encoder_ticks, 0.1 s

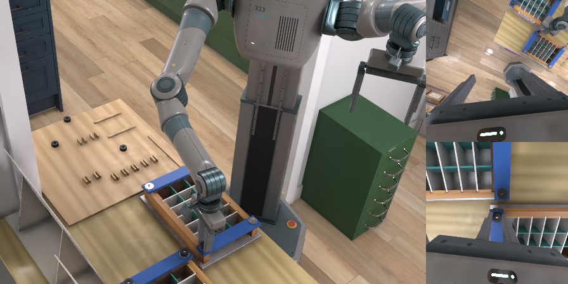R joints 68 5 -83 50 70 -79 91, 730 -28 951, 1 0 -100, -71 -71 -1, 25. L joints 138 48 -120 92 -60 97 -142, 576 360 1454, 0 0 -100, 0 -100 0, 128. Torso joints 925. Base. Camera 1837 224 2320, -74 -17 -65, -28 96 7
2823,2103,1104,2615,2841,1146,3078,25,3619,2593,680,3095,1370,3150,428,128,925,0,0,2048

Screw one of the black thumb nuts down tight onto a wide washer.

2813,2100,1129,2612,2817,1133,3351,17,3618,2593,680,3095,1370,3150,428,128,925,0,0,2048
